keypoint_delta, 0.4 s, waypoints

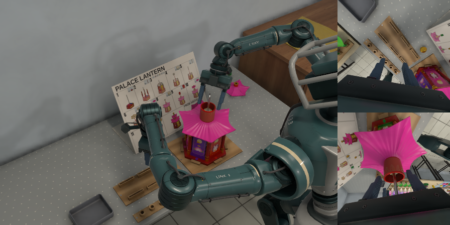R 169 936 1058, -22 86 -45, 90 0 -43, 67. L -46 1002 849, 0 100 -1, 32 0 95, 47. Base. Camera 1175, 1 68 73, 100 -2 0

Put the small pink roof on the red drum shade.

R522481558530505499481505522 L500500500
